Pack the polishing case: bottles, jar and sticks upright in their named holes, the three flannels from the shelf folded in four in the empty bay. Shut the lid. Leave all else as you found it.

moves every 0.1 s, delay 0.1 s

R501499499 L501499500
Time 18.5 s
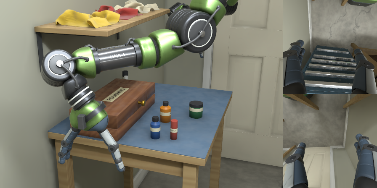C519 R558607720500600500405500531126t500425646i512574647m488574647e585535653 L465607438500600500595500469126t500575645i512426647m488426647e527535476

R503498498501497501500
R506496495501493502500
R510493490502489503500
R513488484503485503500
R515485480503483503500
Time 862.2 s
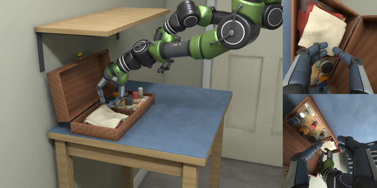C519 R511585587472595491568513427039t500471646i512528647m488528646e621542607 L462615563466594505407466514012t500515645i512486646m488487647e565540511

R523475519503516499500 L490510518
R520477517503514499500 L490512513
R517481514502512499500 L491512508
R513485511502509499500 L493511506
R509491506
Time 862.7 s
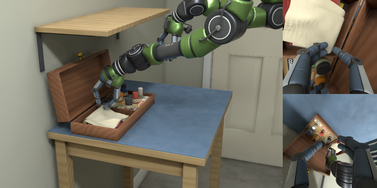C519 R519576594472596500552515416039t500471646i512528647m488528646e624541608 L458620569465594506408465516012t500515645i512486646m488486647e557537517

R505496502501503500500
R502498500
hold
hold
hold
hold
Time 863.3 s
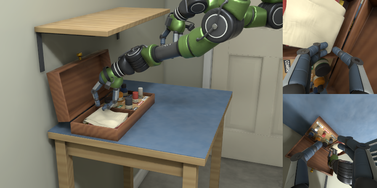C519 R520575595472596502549516415039t500471646i512528647m488528646e624541608 L457621569465594506408465516012t500515645i512486646m488486647e557537518

R500500499
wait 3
L501500499
L500502500
L500504500
L500506500
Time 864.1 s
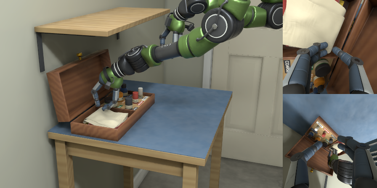C519 R520575595472596502549516415039t500471646i512528647m488528646e624541608 L457621569465594506408465516012t500515645i512486646m488486647e556537518

L500507500
L499506500
L499506500
L500506500
L500506500
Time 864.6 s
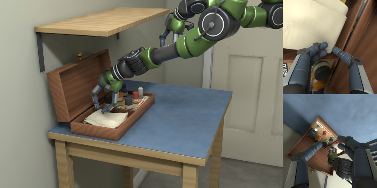C519 R520575595472596502549516415039t500471646i512528647m488528646e624541608 L457624569465594506408465516012t500515645i512486646m488486647e554536519

L500506500
L500506500
L500507500
L500506500
hold
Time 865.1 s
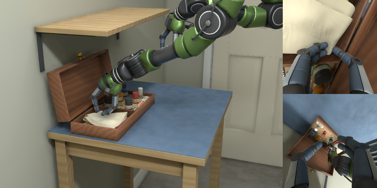C519 R520575595472596502549516415039t500471646i512528647m488528646e624541608 L456627569465594506408465516011t500515645i512487646m488486647e551535521

Li500498501
L501500499
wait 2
Li500498501
hold
L500498500
R500499499500501502500 L501491499
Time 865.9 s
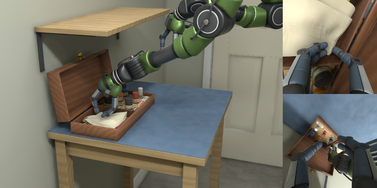C519 R520575595472596502549516415039t500471646i512528647m488528646e624541608 L456628569465594506408465516012t500515645i512486647m488486647e551534521

R499498498499503504500 L503482498i500498500
R499496496499506506500 L509473491500499501500i500498500
R498495495498507508500 L514468484500497500500i500500499
R498495494498508510500 L519468477500496500500i500501500
R497495494498509510500 L521471472501494500500
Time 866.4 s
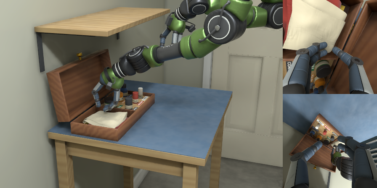C519 R519574594463593502541518411039t500471646i512528647m488528646e625541609 L460618565465594505407465513012t500515645i512485646m488486647e561539514

R496495494498509510500 L522475468502494499500
R496495494498509510500 L522477466503493498500
R496495495498509510500 L522478465504493497500
R497495495499508510500 L522479464505493497500
R497495494499508510500 L522480464505493497500
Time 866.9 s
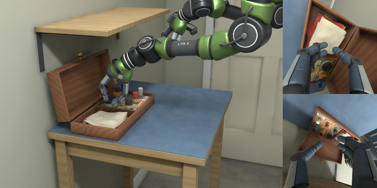C519 R516572591450587506526521406039t500471646i512528647m488528646e625541610 L469608550467594507406467502012t500515645i512486647m488486647e576542503

R497495494498508510500 L522480464506493497500
R496495494498509510500 L522480464506493496500
R496495494498509510500 L522480464505493496500
R496495495498509510500 L521478465505492496500
R496495495498508510500 L519476466504491496500
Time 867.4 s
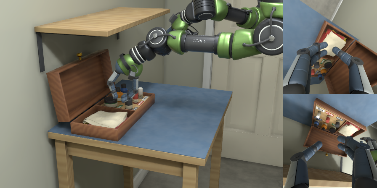C519 R514570589439578510510521403039t500471646i512528647m488528646e623541610 L479599535471595512404473489012t500515645i512486647m488486647e590541496

R497495495498508510500 L517472468503489495500
R497495494498509510500 L516469469502488494500
R497496494498509510500 L516468471502487493500
R496495494498509510500 L515467471502487493500
R496495495498508510500 L515467471502487493500
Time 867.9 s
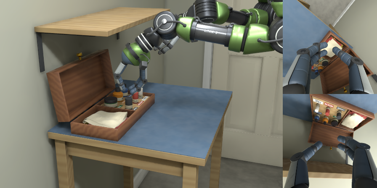C519 R512567587429569517494518402039t500471646i512528647m488528646e621542609 L486586522478597512406482471012t500515645i512486647m488486647e597540495

R496495495498508510500 L515467471502487493500
R497495494498508510500 L515466472502487493500
R497495494499509509500 L514467472501487493500
R497495495499508509500 L513468473501488494500
R497496495499508508500 L512471475501489494500
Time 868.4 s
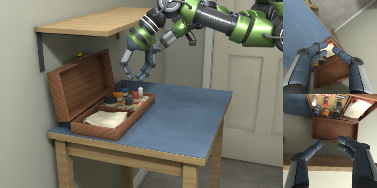C519 R510565584423559525479514403039t500471646i512528647m488528646e617542606 L492572509485598511412492453012t500515645i512486647m488486647e598540497

R498497496498506507500 L511476480501490495500
R498497497498505506500 L509481484501492496500
R499498498499503504500 L506488490
hold
L502497499
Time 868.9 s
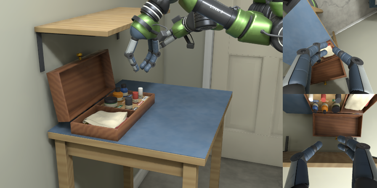C519 R508564583420553529472510405039t500471646i512528647m488528646e615542604 L495565503489599511417497444012t500515645i512486647m488486647e596540499

hold
hold
hold
R501501500 L501501500
R501506500e500507500 L501507500e499507500
R502514501e500515500 L502515500e499515500
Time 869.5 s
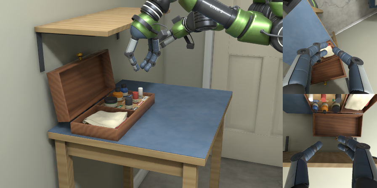C519 R508565583420553529472510405039t500471646i512528647m488528646e615542604 L495565503489599511417497444012t500515645i512486647m488486647e596541499

R502523501e500523500 L502523500e500523500
R501530501e500526500 L501529501e501526500
R501531500e500527500 L501530501e501526500
R501529500e500526500 L501529500e501526500
R501525500e500526500 L502526500e500526500
